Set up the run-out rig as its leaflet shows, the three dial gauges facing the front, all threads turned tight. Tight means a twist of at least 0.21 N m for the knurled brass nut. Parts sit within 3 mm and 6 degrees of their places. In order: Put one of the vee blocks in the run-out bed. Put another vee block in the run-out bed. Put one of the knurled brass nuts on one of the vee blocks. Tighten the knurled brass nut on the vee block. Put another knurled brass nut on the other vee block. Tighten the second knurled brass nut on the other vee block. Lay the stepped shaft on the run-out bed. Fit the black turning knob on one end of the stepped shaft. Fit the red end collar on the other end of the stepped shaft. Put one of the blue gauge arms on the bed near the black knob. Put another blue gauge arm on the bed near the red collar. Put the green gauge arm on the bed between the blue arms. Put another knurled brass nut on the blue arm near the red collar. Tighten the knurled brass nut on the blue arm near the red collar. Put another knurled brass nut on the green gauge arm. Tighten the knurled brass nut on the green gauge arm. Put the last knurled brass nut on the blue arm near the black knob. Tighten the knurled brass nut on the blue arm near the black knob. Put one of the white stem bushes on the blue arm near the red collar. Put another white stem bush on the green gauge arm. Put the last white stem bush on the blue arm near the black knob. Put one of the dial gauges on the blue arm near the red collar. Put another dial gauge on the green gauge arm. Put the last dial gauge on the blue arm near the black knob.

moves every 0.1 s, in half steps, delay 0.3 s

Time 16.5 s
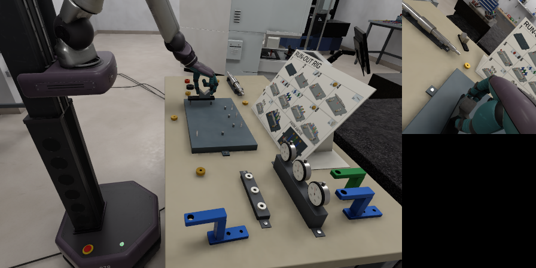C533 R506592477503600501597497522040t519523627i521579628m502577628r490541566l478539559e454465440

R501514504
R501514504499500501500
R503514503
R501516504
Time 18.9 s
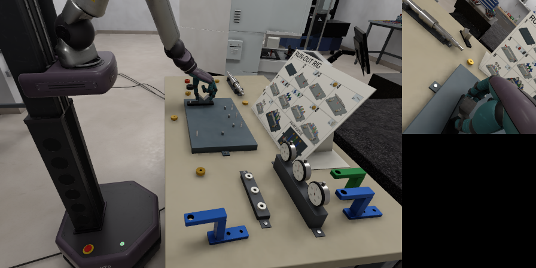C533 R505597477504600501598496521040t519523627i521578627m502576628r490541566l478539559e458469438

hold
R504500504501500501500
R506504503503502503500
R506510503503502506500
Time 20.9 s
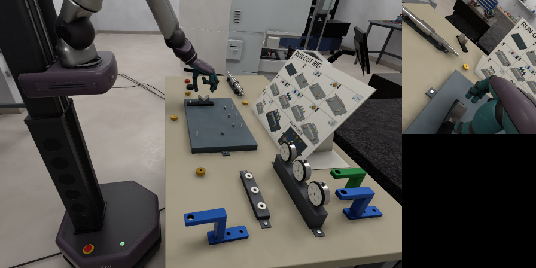C533 R505588478502600502598497521058t518512626i521585627m503585627r490541566l478539559e449461443

Ri501497499
Rt499502500 B501499497
Ri501499500 B509501498
B525504498
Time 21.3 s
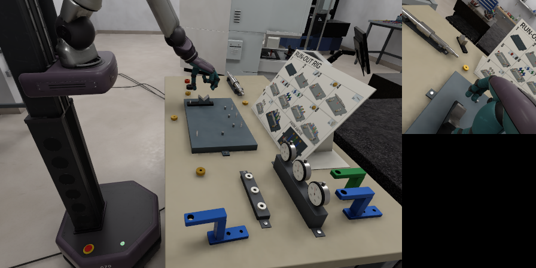C533 R505588477502600503598498521059t516510625i523583625m506583625r490541566l478539559e449461442

B540506498
B548508498
B546508499
B536507500
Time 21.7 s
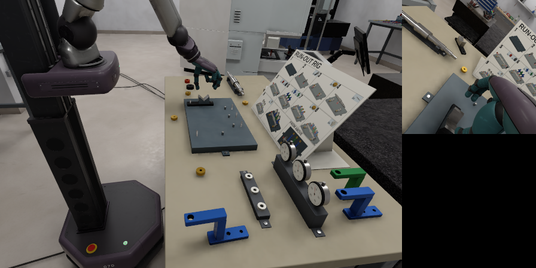C533 R513587479502600503598497520057t515511625i524582625m506583626r490541566l478539559e458462446

R501498510 B518504500
hold
hold
hold
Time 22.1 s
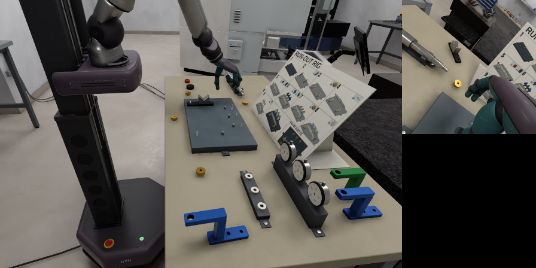C533 R532589483501600503598498519057t515511625i524582625m506583626r490541566l478539559e473462451

hold
hold
hold
R523510497
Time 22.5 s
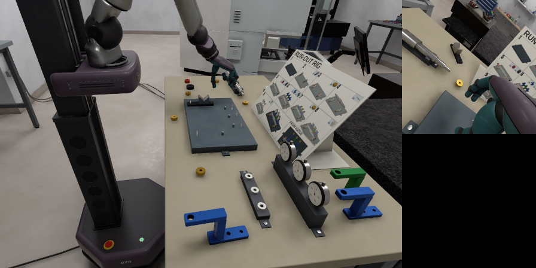C533 R525587484503600503598497521057t515511625i524582625m506583626r490541566l478539559e471461452

hold
hold
hold
hold
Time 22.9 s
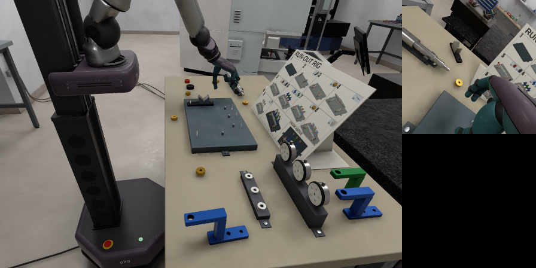C533 R528588484501600503598498521057t515511625i524582625m506583626r490541566l478539559e472462451

hold
R514478511500496500500 B500500500
R534462520501492501500
R565468537499482501500
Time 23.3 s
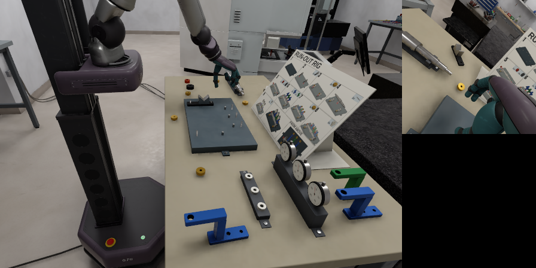C533 R528588487502600503598497520057t515511625i524582625m506583626r490541566l478539559e473461455

R587492554499472501500
R604512566499464501500
R610520568499462501500
R611522570499460501500
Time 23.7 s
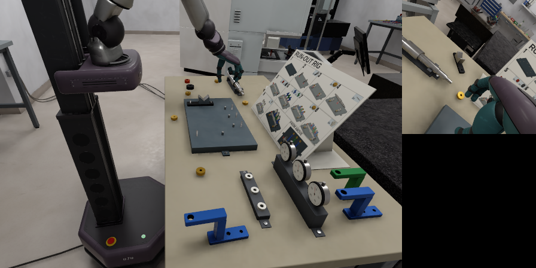C533 R534583492502600503596497527057t515511625i524582625m506583626r490541566l478539559e471460460

R611522570499462501500
R609520570499462501500
R610520568499462501500
R610522566499462501500
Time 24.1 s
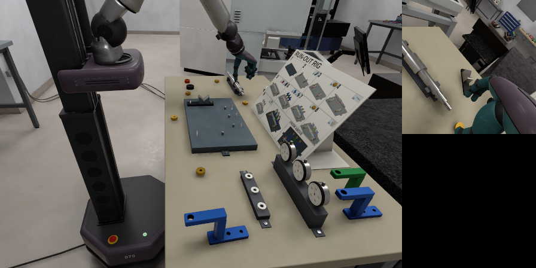C533 R553586506501600501587499549057t515511625i524582625m506583626r490541566l478539559e483467469

R610522563500462500500e554568489
R607518560501462499500
R607522563501462499500
R590534554500470500500
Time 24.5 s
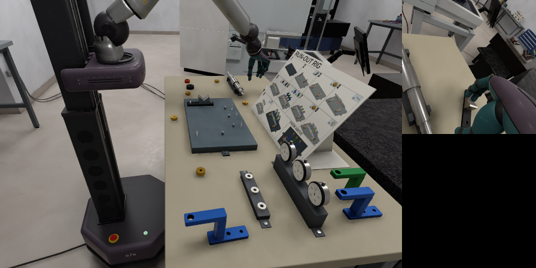C533 R571589521499600499571501570057t515511625i524582625m506583626r490541566l478539559e495483476

R569546547500478500500
R539536528
R520516514
R507504510
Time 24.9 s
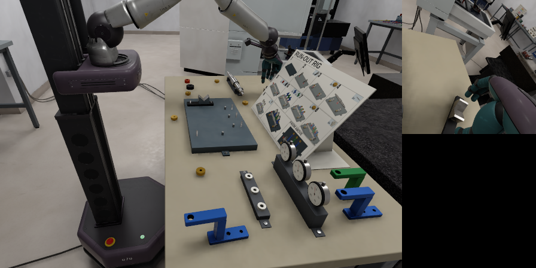C533 R585593521499600499559501581057t515511625i524582625m506583626r490541566l478539559e502498476

hold
hold
R507526513500496500500
R508550520500492500500
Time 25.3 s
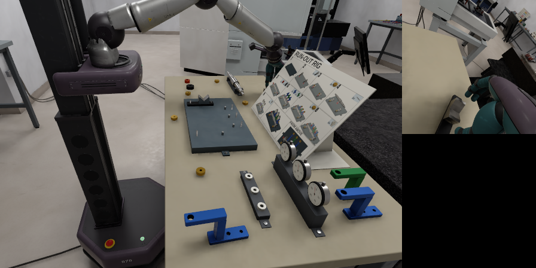C533 R588596521500600500556500583057t515511625i524582625m506583626r490541566l478539559e505505476

R510568518
R510566510
R510546501
Rt500503500
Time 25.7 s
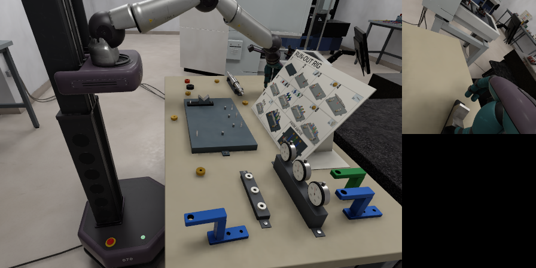C533 R588601527500600500553500585057t515511625i524582625m506583626r490541566l478539559e507510479

hold
Rt500503500
Rt500503499
R507500504
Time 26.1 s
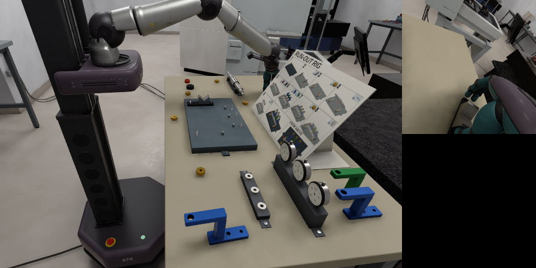C533 R588606526500600500553500585058t515510625i524582625m506583626r490541566l478539559e508514478

R507480504
R507458504
R507446496t500503500
R507448490
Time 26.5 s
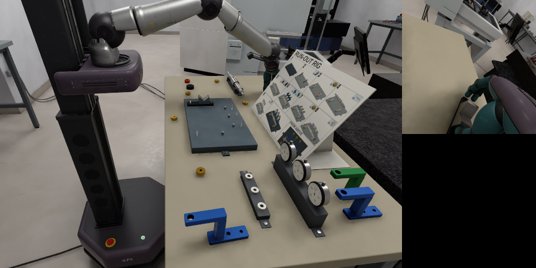C533 R588605526500600500553500585057t515511624i524582625m506583626r490541566l478539559e508513478

R507470487t500500501
R507488493
Rt500498500
hold
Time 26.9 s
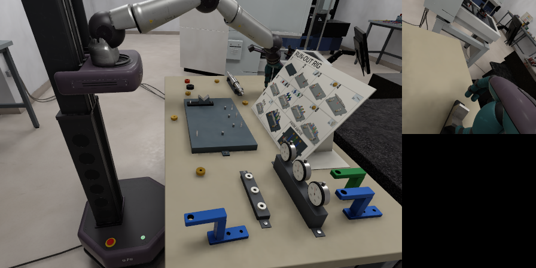C533 R588596525501600500553500585055t515513624i524582625m506583626r490541566l478539559e506507477

hold
R508528500
R507552499
R507566499
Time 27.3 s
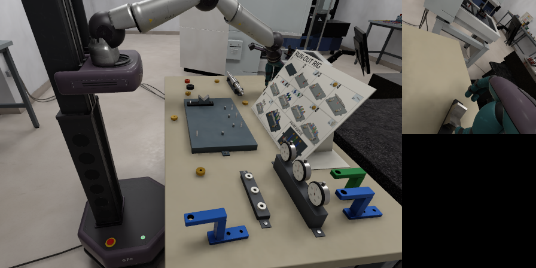C533 R588596524500600500553500585056t515511624i524582625m506583626r490541566l478539559e506506477

R508560500
R508540500
hold
hold
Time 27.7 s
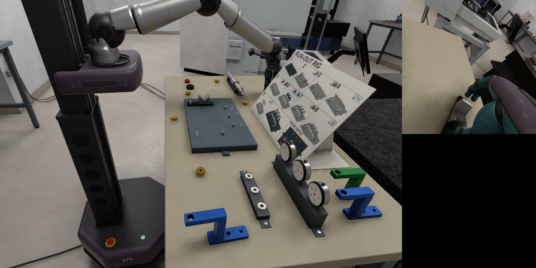C533 R588603524500600500553500585057t515511624i524582625m506583626r490541566l478539559e507510477

hold
Rt501508500i497493500m498494500
Rt502517500i498488500m498487500
Ri498488500m499487500
Rt501513500i499489500m500489499
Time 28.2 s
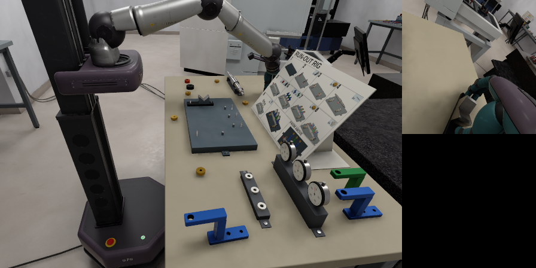C533 R588606523500600500553500585056t515511624i524582625m506583626r490541566l478539559e508513476

Rt502521498i499488500m500486498
Rt503529495i499487499m500486497
Rt504536492i499487498
Rt504537491
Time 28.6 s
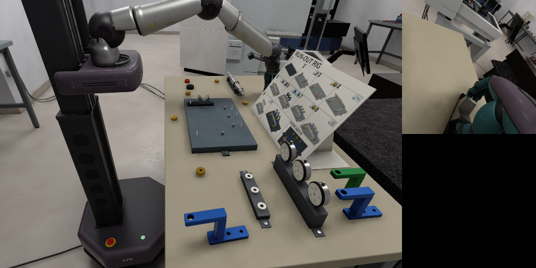C533 R588606524501600500553500585041t516518625i521575627m504575627r490541566l478539559e508513477

Rt504537491
hold
R507510504
hold
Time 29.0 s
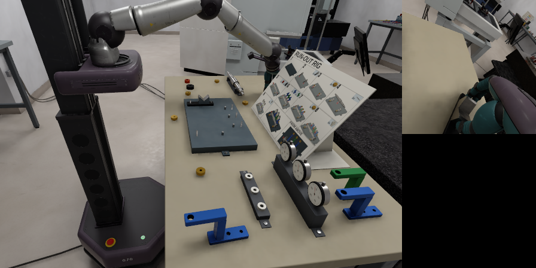C533 R588606523500600500553500585040t516521627i521576627m504576628r490541566l478539559e508513476

hold
R506488503
R501464499500502500500
R492428486500508500500
R479402467500514500500
R455410446500520500500
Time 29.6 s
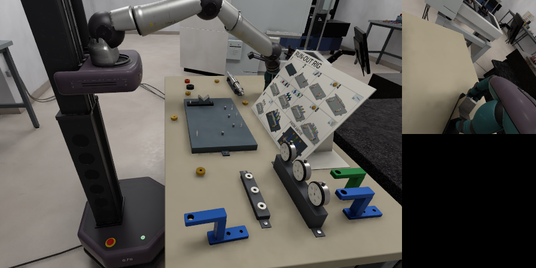C533 R588605523500600499553501585040t517522627i521577627m503576628r490541566l478539559e508511476

R432436429499524501500e432356420
R417468419499524501500e430372409
R410486415499524501500e428390402
R407498412499522501500e430408392
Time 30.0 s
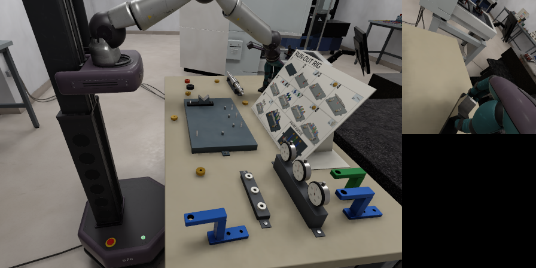C533 R585592519501600500558500581040t519522627i521578627m503576628r490541566l478539559e503497473

R407500412499522501500e427420389
R407500412499522501500e423430385
R406498413499522501500e420438382
R406498413499522501500e416446378
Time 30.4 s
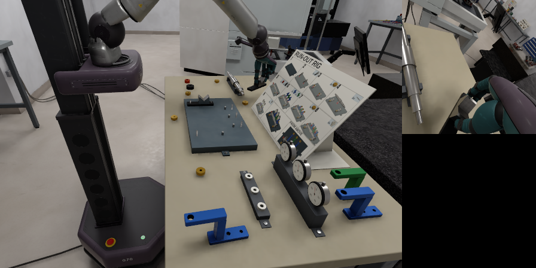C533 R569588504501600499569500572040t520522627i521578627m503576628r490541566l478539559e494480464

R408496410499522501500e411456374
R416498406500522503500e409466371
R424498401500522503500e403474371
R434498394500522503500e400482374
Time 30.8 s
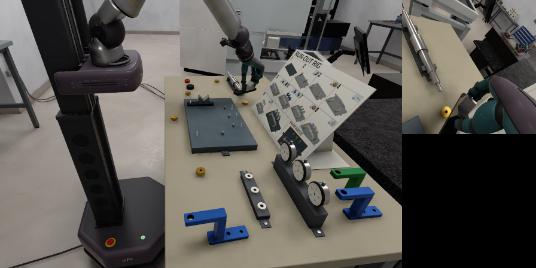C533 R553587488501600499578500562040t520523627i521578627m503576628r490541566l478539559e484471451

R441498387499522501500e394488379
R447498384499522501500e390492386
R447498384499522501500e385498395
R450500384499524501500e383500402
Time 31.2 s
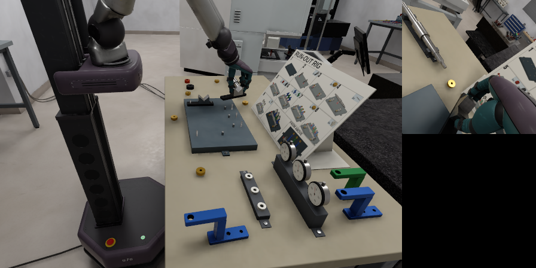C533 R538587471501600499586500552040t520523627i521578627m503576628r490541566l478539559e473466436

R450500384499524501500e380502410
R450500384499522501500e379506417
R448500382500522503500e379508426
R448498382500522503500e379510437
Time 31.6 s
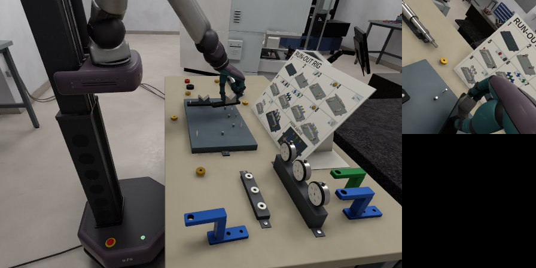C533 R529586451501600498592500540040t520523627i521578627m503576628r490541566l478539559e460464424

R452502387500522500500e389512444
R462518411499518501500e410526443
R476532439500512500500e435538437
R490530470e454536450
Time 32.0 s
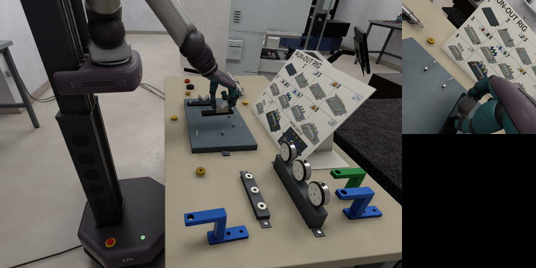C533 R519586430500600498596500527040t520523627i521578627m503576628r490541566l478539559e445464415

hold
R504506501
hold
hold
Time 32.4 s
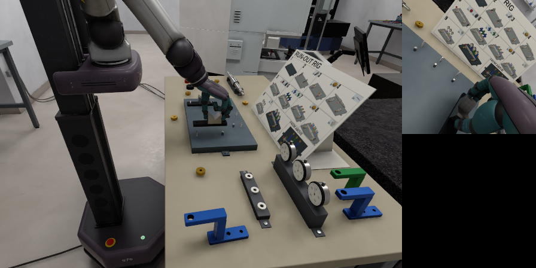C533 R513589417500600498598500519040t520523627i521578627m503576628r490541566l478539559e438467408

hold
hold
hold
R506502506
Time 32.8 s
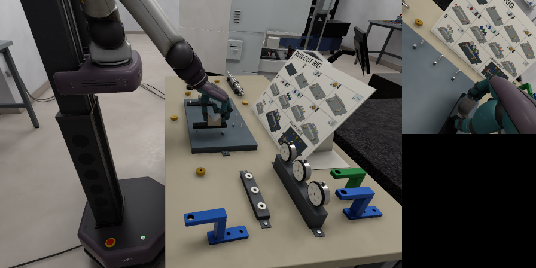C533 R513590417500600498598500519040t520523627i521578627m503576628r490541566l478539559e438468408

hold
hold
hold
hold
R506502503
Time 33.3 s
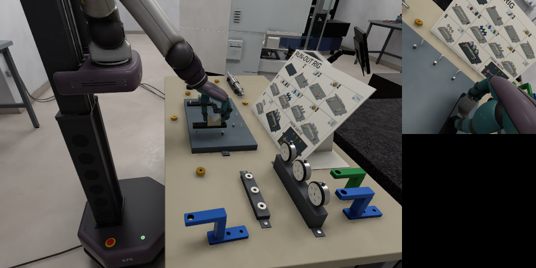C533 R513590417500600498598500519040t520523627i521578627m503576628r490541566l478539559e438468408

R508506503500496503500
R510512501500494506500
R510514501
R507516501501496504500
R507514501501496504500
R506516503
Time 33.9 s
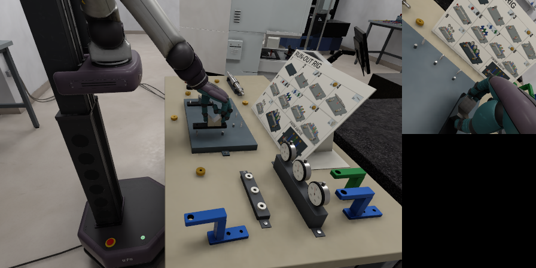C533 R513591417499600498598502521040t520523627i521578627m503576628r490541566l478539559e440468408

R504516504
R506516506
R504514504
R506514503
